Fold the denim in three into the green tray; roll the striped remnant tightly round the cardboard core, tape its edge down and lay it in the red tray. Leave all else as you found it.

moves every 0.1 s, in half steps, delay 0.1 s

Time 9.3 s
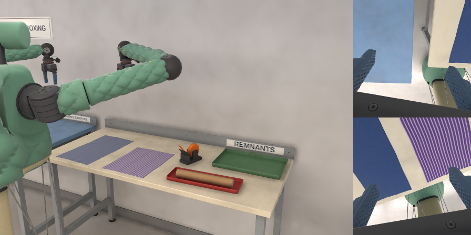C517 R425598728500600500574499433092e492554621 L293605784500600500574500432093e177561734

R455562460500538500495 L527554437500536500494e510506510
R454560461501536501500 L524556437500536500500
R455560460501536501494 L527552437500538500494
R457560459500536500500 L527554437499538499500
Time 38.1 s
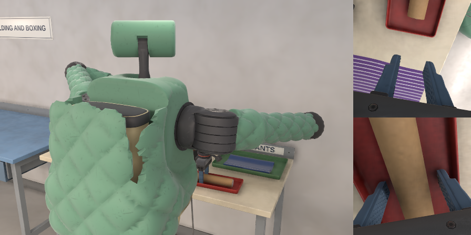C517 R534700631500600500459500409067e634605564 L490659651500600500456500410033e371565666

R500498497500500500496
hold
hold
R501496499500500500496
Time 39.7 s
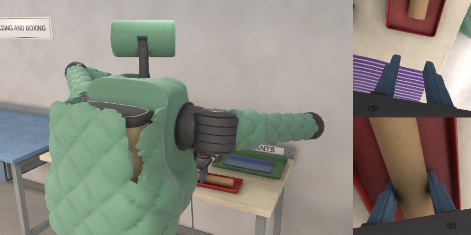C517 R534700631500600500459500409040e634606564 L490659651500600500456500410033e371565666

hold
R500498497500500500500
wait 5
R499496499
hold
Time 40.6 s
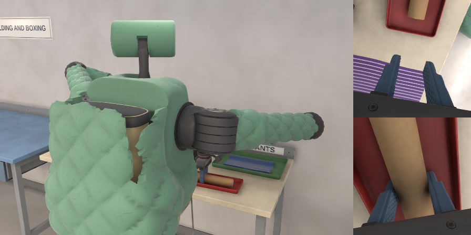C517 R534700631500600500459500409039e634605565 L490659651500600500456500410033e371565666

R500498497
hold
R500492497 L500496497
R500466497 L497496500500496500500
R498440496 L494500500
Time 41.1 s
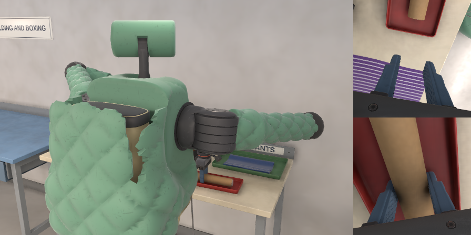C517 R534698631500600500459500409039e634604565 L490659651500600500457500410033e370565666

R494428483500508500500 L493512499500504500500
R487436473500516500500 L494522497500512500500
R490462476500512500500 L497516497500510500500
R496484490500506500500 L500506497
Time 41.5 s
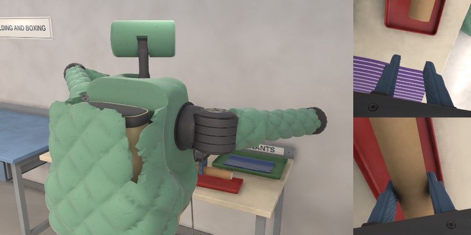C517 R532686628500600500453500412039e636599563 L488663651501600500453500412033e370567666

hold
hold
hold
B500503500
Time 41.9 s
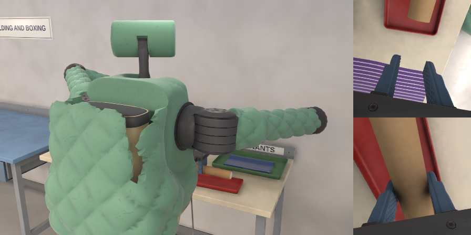C517 R532686628500600500452500412039e636599563 L489663652500600500453500412033e370567666

B500508500
B500515500
B499521500
B499528500
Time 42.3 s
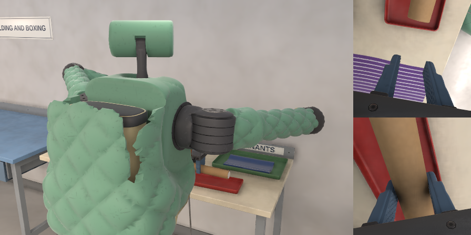C517 R528686630500600500452500412039e631599566 L484663654500600500453500412033e364567669

B499534500
B499539500
B499544500
B499547500
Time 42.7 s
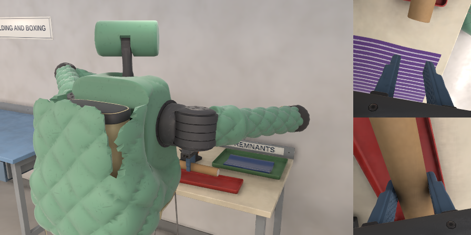C517 R516686636500600500452500412039e621599571 L472663660500600500453500412033e355567674

B499551500
B499555501
B499557501
B499558500
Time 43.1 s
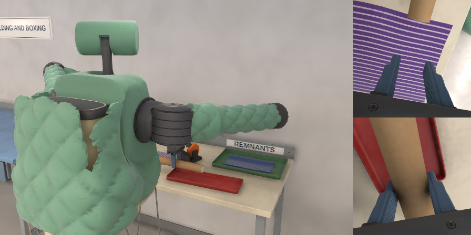C517 R497686647500600500452500412039e602599582 L453663671501600500453500412033e336567684

B499560500
B499560500
B499559501
B499557501
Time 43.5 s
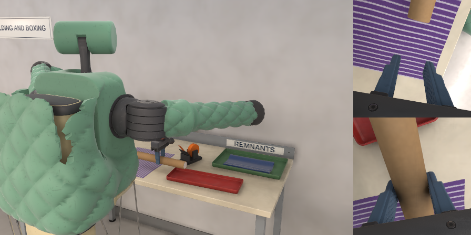C517 R472686660500600500452500412039e576599596 L429663684501600500453500412033e310567698

B499555500
B499552500
B499548500
B499544501
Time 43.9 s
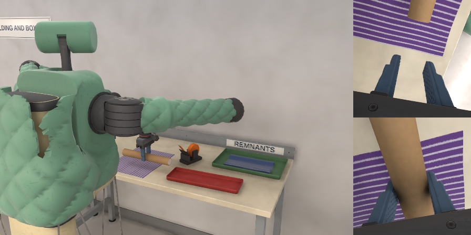C517 R453686671500600500452500412039e557599606 L409663694501600500453500412033e291567709

B499539500
B499533500
B499527500
B499521500
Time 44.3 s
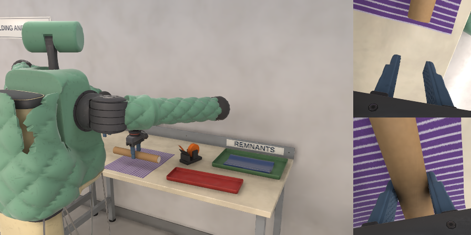C517 R440686677500600500452500412039e544599613 L396663701501600500453500412033e278567715

B500515500
B500509500
hold
hold
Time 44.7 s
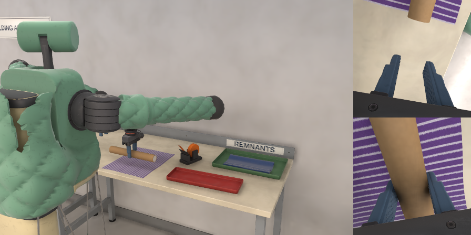C517 R437686679500600500452500412039e541599615 L393663703501600500453500412033e275567717

hold
R497522506
R497546514500498500500
R497554514
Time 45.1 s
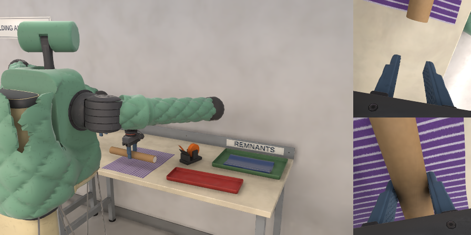C517 R437690680500600500452500412039e540600615 L393663703500600500453500412033e274567717

R500546511
R500536503
R501530499501500501517
R500516497
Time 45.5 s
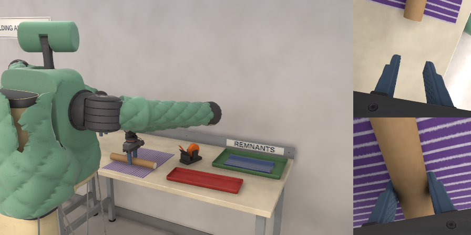C517 R437700682500600500453500412039e538608617 L393663703501600500453500412033e274567717

hold
hold
hold
hold
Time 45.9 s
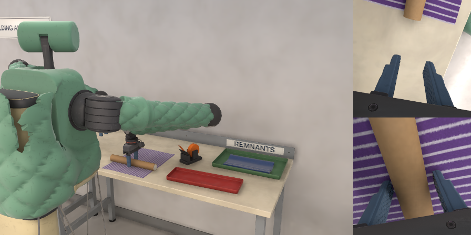C517 R436701682500600500453500412056e537608617 L393663703501600500453500412033e274567717

hold
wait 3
R499496499
hold
hold
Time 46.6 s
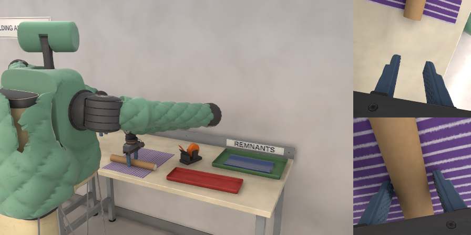C517 R436701683500600500453500412056e537608617 L393663703501600500453500412033e274567717

hold
R501462496 L499524504
R504430493e507460501 L499550507
R509424479 L504560493
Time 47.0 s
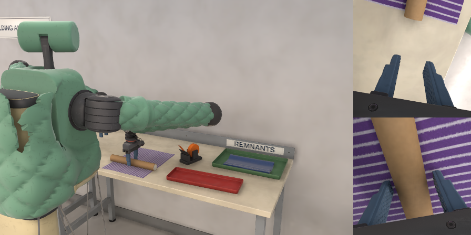C517 R437694682500600500453500412056e539604616 L393668704500600500453500412033e275570718

R517444459 L515556470
R530462437 L527550443e563528524
R536472421500500500496 L535548423501500501500e574526529
R536490413 L536544413e576532528
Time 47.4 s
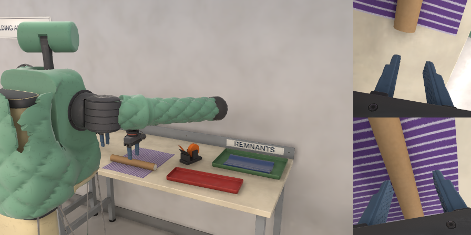C517 R442685671500600501453500412056e546598607 L397680694500600500453500412033e285575722

R532502412 L531544413e574538524
R529522406499500499496 L523546409
R525526413 L519536416
R514522445497500500496 L510522446
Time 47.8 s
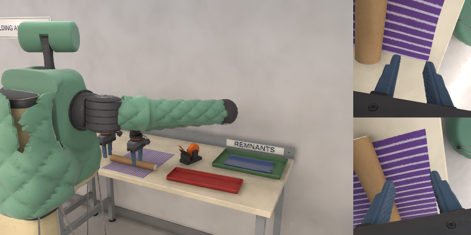C517 R447689653500600501453501412049e553600594 L402689677500600500453500412033e299583726

hold
R500498497500500500496 L500498497
L499498499
R499498499500500500496
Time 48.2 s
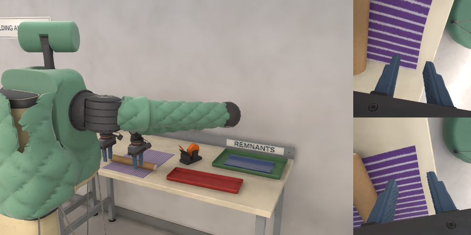C517 R448690650500600500453500412041e554601592 L403690674500600500453500412033e301584727

hold
R499498499500500500497
L499498499
L496498499
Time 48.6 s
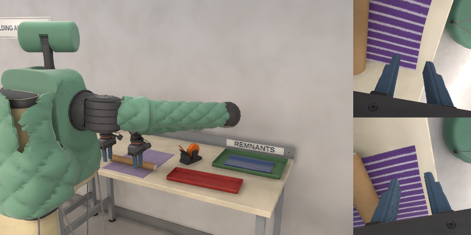C517 R448690650500600500453500412034e554601592 L403690674500600500453500412033e301584727

R499498499
hold
L499496499
hold
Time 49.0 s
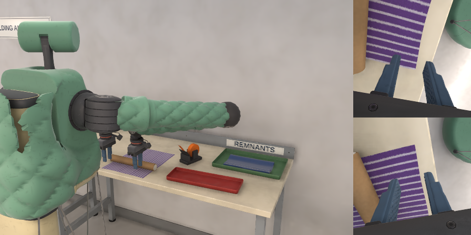C517 R448690650500600500453500412034e554601592 L402690674500600500453500412033e300584726

R499506499 L500504497
R497528500 L501528496
R496546499501500499500 L500548494501500499500e517530502
R496548499 L500548494e517528502
